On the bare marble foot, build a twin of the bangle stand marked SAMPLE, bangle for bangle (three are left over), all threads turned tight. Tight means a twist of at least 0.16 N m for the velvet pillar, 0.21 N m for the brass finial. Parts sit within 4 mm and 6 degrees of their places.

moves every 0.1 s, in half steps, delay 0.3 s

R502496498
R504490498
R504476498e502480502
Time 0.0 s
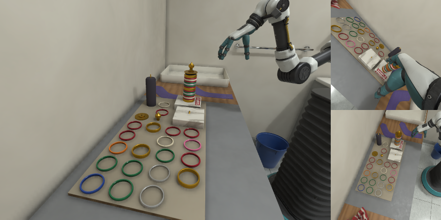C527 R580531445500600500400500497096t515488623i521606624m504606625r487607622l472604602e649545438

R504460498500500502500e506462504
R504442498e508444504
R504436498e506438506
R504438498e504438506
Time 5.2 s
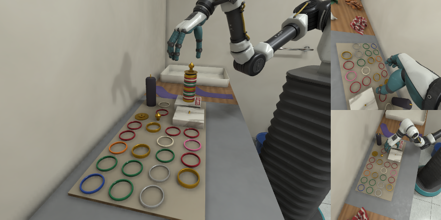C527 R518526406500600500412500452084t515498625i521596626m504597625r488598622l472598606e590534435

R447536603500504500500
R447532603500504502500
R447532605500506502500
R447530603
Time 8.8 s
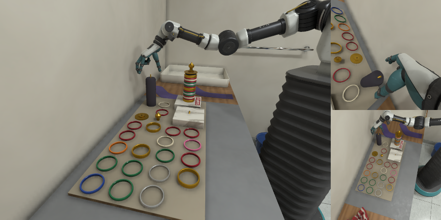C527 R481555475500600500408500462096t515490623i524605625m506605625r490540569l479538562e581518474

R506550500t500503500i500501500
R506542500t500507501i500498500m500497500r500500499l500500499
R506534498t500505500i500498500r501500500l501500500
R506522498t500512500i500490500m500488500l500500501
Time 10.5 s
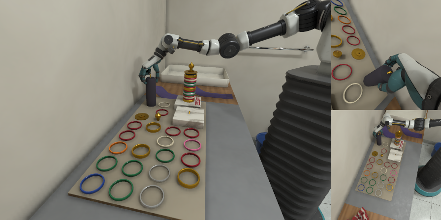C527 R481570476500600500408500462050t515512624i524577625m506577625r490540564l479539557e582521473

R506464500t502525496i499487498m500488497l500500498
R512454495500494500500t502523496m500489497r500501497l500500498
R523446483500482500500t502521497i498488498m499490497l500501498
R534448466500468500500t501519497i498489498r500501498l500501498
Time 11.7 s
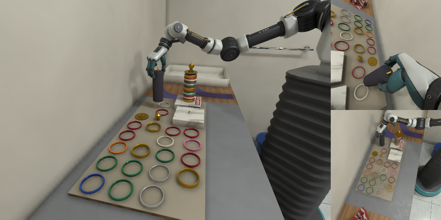C527 R493557462500600501427500431051t515511624i524577625m506576625r490542556l478542551e587527481

R547476442500458498500
R547474442500458500500
R547474444500458500500
R549478446498458500500
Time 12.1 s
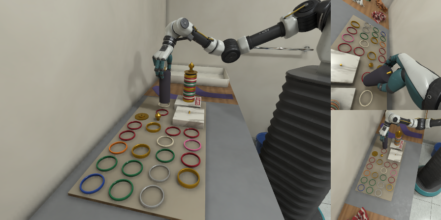C527 R502554452500600500448500415051t515511624i524577625m506576625r489543556l478542551e588529481

R550480448498460498500
R550482450500460498500
R550488452500460500500
R546500458500460500500
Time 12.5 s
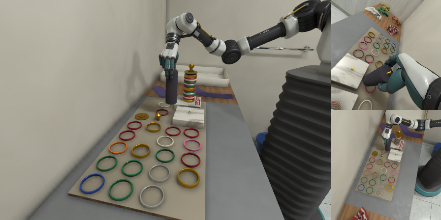C527 R510551441500600500473500404051t515511624i524577625m506576625r489543556l478542551e588530478

R540520466500460500500
R529524477500468498500
R515516489
hold
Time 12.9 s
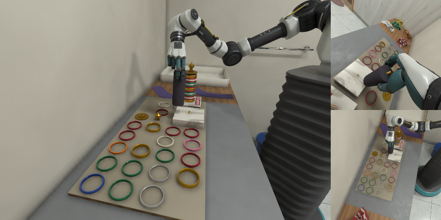C527 R519549433500600500499500400051t515511624i524577625m506576625r489543556l478542551e587531473

R504496500
hold
hold
hold
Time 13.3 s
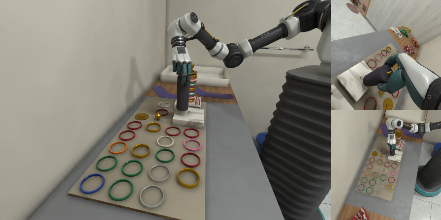C527 R522553430500600500513500401051t515511624i524577625m506576625r489543556l478542551e588533470

hold
hold
R502494500
R502494502
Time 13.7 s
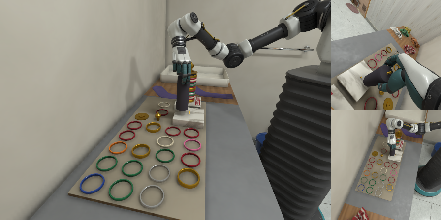C527 R522553430501600500513500401051t515511624i524577625m506576625r489543556l478542551e588533470

hold
hold
hold
R534500504
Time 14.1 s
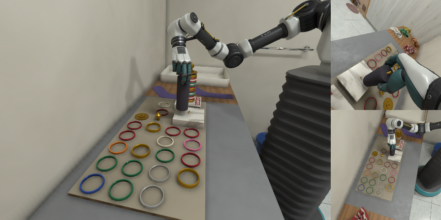C527 R522553430501600500513500401051t515511624i524577625m506576625r489543556l478542551e588533470

R562506507
R567512509
R542508504
R518504499
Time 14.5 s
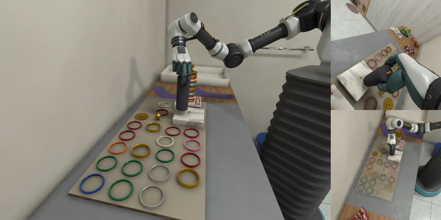C527 R523553430501600500513500401051t515511624i524577625m506576625r489543556l478542551e588533472

hold
hold
hold
hold
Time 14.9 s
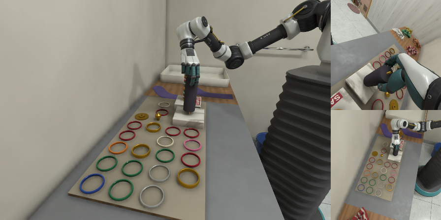C527 R532556431500600500513500401050t515511624i524577625m506576625r489543556l478542551e594537481

R504496502
R504502500
R502506500
R502510498
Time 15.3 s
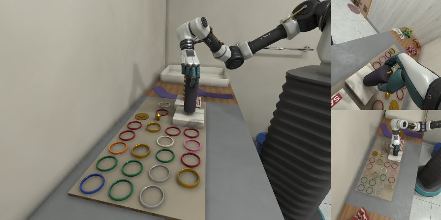C527 R532556431501600500513500401050t515511624i524577625m506576625r489543556l478542551e594537481

R502508500
R502494500
R504494500
hold
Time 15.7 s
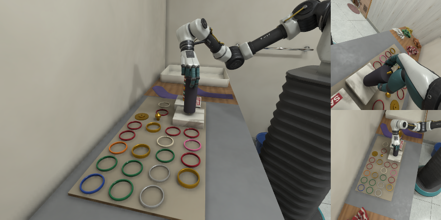C527 R532558431500600500513500401050t515511624i524576625m506576625r489543556l478542551e594537481

hold
hold
hold
hold
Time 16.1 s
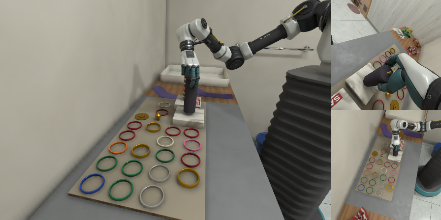C527 R532557431501600500513500401050t515511624i524576625m506576625r489543556l478542551e594537481

R502498498
R502504498
R502508500
R502494500
R504494500
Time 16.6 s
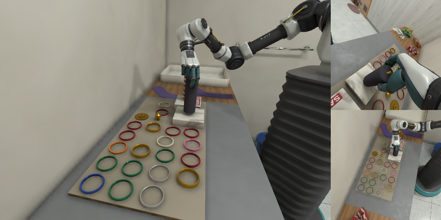C527 R532557431500600500513500401050t515511624i524576625m506576625r489543556l478542551e594538481

hold
hold
hold
hold
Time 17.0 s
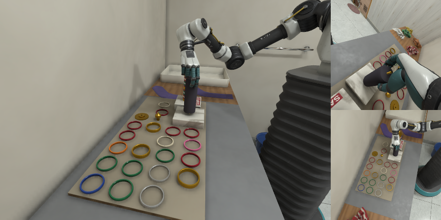C527 R532557431501600500513500401050t515511624i524576625m506576625r489543556l478542551e594537481

hold
hold
R502498500
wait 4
R504494498
hold
R502494498
R500492498
R500492500
R502494500
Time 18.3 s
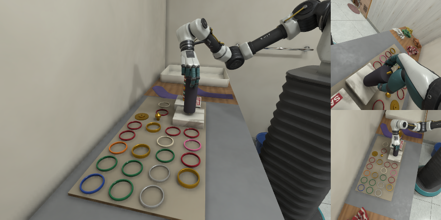C527 R532557431501600500513500401050t515511624i524576625m506576625r489543556l478542551e594538481

R502498500
R504500500
R504500500
R504500500
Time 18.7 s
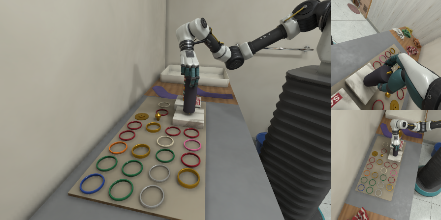C527 R532557431501600500513500401050t515511624i524576625m506576625r489543556l478542551e594537481

hold
R504498500
R504496502
hold
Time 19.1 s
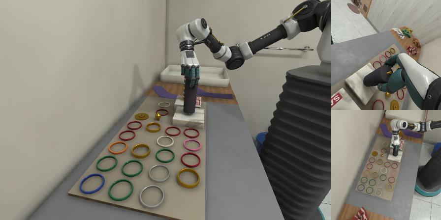C527 R532557431500600500513500401050t515511624i524576625m506576625r489543556l478542551e594537481

R506494500
R508492498
R506492498
hold
R502492498
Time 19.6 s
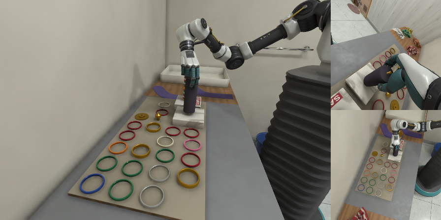C527 R532557432501600500513500401050t515511624i524576625m506576625r489543556l478542551e594537481

hold
R504496498
hold
R504500498
